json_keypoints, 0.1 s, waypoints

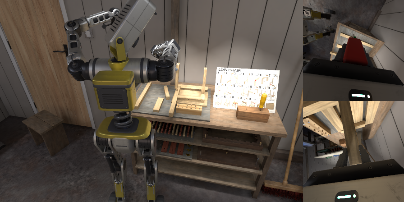R 568 -281 1021, -10 -77 -63, 99 -15 3, 34. L 479 116 1225, 0 -2 -100, 100 1 0, 42. Base. Camera -858 -282 1620, 84 12 -53, 12 -99 -4
{"right": {"points": [580.0, -189.1, 1096.8, 541.0, -277.0, 1020.1, 594.6, -285.3, 1021.7]}, "left": {"points": [479.5, 118.4, 1345.3, 509.9, 116.4, 1225.2, 448.1, 115.6, 1225.5]}, "base": [0.0, 0.0, 0.000]}

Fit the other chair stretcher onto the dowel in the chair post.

{"right": {"points": [582.6, -190.4, 1090.1, 547.4, -283.4, 1019.4, 591.4, -289.5, 1019.4]}, "left": {"points": [478.5, 117.7, 1346.4, 504.6, 116.2, 1226.5, 452.8, 115.6, 1226.4]}, "base": [0.0, 0.1, 0.000]}
